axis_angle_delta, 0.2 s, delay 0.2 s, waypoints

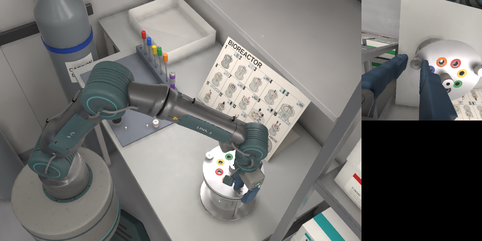R 275 -533 211, 0 0 -100, 51 86 0, 33. Base. Camera -248 -668 1223, 50 34 -80, 56 -83 0

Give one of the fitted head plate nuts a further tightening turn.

position: 2.2 0.3 4.0; rotation: -0.01 0.01 1.00 29.7
base: 0.0 0.0 0.0
